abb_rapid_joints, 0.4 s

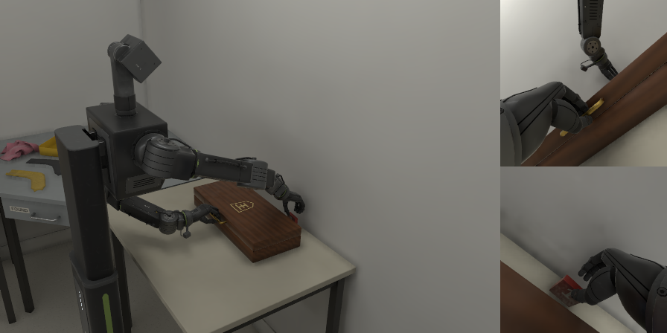R joints 71 11 -112 53 35 -39 85, 672 -75 77, 12 0 -99, 99 -3 12, 25, tips 13 21 105, 18 58 105, 3 58 105, -11 58 102, -23 60 91. L joints -10 19 -54 98 -93 -54 104, 389 42 68, 76 -3 -65, -65 2 -76, 0, tips 13 -34 103, 17 -46 105, 3 -47 105, -11 -47 102, -24 -45 92. Torso joints 841. Base. Camera -394 -1358 1048, 50 75 -42, 84 -55 2
T_ROB_R: MoveAbsJ [71.4,11.0,-112.1,53.2,35.3,-39.4,85.5], vmax, fine, tool0;
T_ROB_R: g_MoveTo 24.7;
T_ROB_R: Set_thumb [12.7,20.7,105.0];
T_ROB_R: Set_index [17.7,58.2,105.3];
T_ROB_R: Set_middle [3.2,57.9,105.3];
T_ROB_R: Set_ring [-10.7,58.5,102.2];
T_ROB_R: Set_little [-23.2,60.4,91.5];
T_ROB_L: MoveAbsJ [-10.4,19.2,-53.9,98.2,-93.4,-53.9,104.3], vmax, fine, tool0;
T_ROB_L: g_MoveTo 0.3;
T_ROB_L: Set_thumb [12.6,-33.6,103.3];
T_ROB_L: Set_index [17.2,-46.3,105.0];
T_ROB_L: Set_middle [3.1,-46.7,104.6];
T_ROB_L: Set_ring [-10.9,-47.3,102.0];
T_ROB_L: Set_little [-24.1,-45.2,92.1];
Set_torso [840.8];
Set_base [0.0,0.0,0.0];

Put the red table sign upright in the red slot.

T_ROB_R: MoveAbsJ [69.4,9.3,-111.9,49.4,34.4,-37.7,85.4], vmax, fine, tool0;
T_ROB_R: g_MoveTo 24.1;
T_ROB_R: Set_thumb [12.7,20.8,105.0];
T_ROB_R: Set_index [17.8,57.7,105.3];
T_ROB_R: Set_middle [3.2,58.2,104.9];
T_ROB_R: Set_ring [-10.7,58.8,102.3];
T_ROB_R: Set_little [-23.3,60.6,91.5];
T_ROB_L: MoveAbsJ [-10.6,19.3,-54.0,98.5,-93.4,-54.0,104.5], vmax, fine, tool0;
T_ROB_L: g_MoveTo 0.0;
T_ROB_L: Set_thumb [13.6,-43.4,99.4];
T_ROB_L: Set_index [17.2,-44.7,104.5];
T_ROB_L: Set_middle [3.2,-45.9,104.0];
T_ROB_L: Set_ring [-9.9,-43.9,100.3];
T_ROB_L: Set_little [-24.7,-44.5,91.5];
Set_base [0.0,-0.1,0.0];
